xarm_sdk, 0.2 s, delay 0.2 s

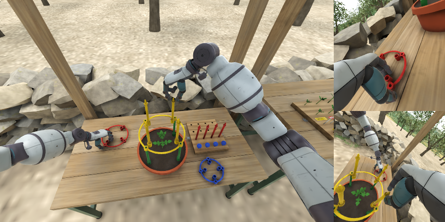R 656 -1 469, 0 0 -100, 20 98 0, 7, tips 21 38 153, 23 78 155, 8 54 93. L 642 483 21, 1 0 -100, -88 48 -1, 61, tips 22 -17 153, 34 -98 155, 9 -98 154. Head 3 46. Camera 136 4 908, 70 4 -72, 5 -100 0
right.set_servo_cartesian([656.2, -1.4, 469.1, 179.8, -0.3, 168.6])
right.set_gripper_position(53)
right.move_thumb(21.5, 38.1, 153.3)
right.move_index(23.5, 77.9, 154.9)
right.move_middle(8.3, 54.1, 92.8)
left.set_servo_cartesian([641.5, 482.6, 20.9, -179.6, 0.2, -118.5])
left.set_gripper_position(432)
left.move_thumb(21.5, -17.4, 153.0)
left.move_index(33.7, -98.3, 154.5)
left.move_middle(8.9, -98.4, 154.3)
head.move(2.9, 45.9)

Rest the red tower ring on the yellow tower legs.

right.set_servo_cartesian([657.6, -7.0, 497.0, 179.8, -0.3, 168.6])
right.set_gripper_position(55)
right.move_thumb(21.4, 37.8, 153.4)
right.move_index(23.6, 78.1, 154.4)
right.move_middle(8.0, 54.0, 92.7)
left.set_servo_cartesian([641.2, 482.6, 20.4, -179.6, 0.2, -118.5])
left.set_gripper_position(347)
left.move_thumb(21.5, -23.4, 153.1)
left.move_index(33.7, -91.8, 154.5)
left.move_middle(8.8, -92.1, 154.3)
